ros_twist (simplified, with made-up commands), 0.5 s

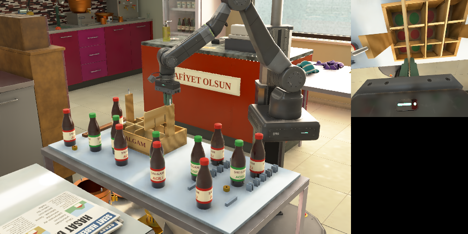R 89 -541 185, 0 0 -100, -71 -71 0, 4. Base. Camera 1703 -574 724, -94 4 -34, 5 100 -2

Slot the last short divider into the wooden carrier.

twist: {linear: {x: 0.000, y: 0.000, z: -0.066}, angular: {x: -0.01, y: -0.01, z: 0.02}}
gripper: {position: 0.000}
cmd_vel: {linear: {x: 0.000, y: 0.000}, angular: {z: 0.000}}
